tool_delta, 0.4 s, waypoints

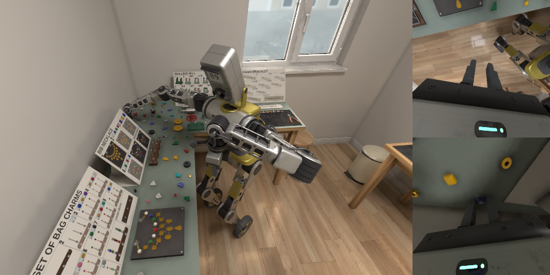R -613 859 1116, -29 94 -18, 52 0 -85, 23. L 34 560 491, 0 100 1, 33 -1 94, 24. Base. Camera 877, -1 63 78, 100 1 0

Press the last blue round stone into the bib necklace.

R498500494499501500477 L500500500 B500500500
